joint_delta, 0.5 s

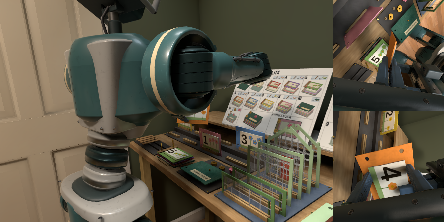R joints 89 3 -107 117 -159 87 15, 425 107 203, 82 31 -49, 46 16 87, 71. L joints 90 21 -88 70 -63 102 -17, 461 72 220, -47 -17 -87, -81 -30 50, 5. Torso joints 404. Base. Camera -300 -516 409, 68 71 -20, 71 -70 -7

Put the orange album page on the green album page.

R500500500500500500500490 L506499503492504507501521 B500500500
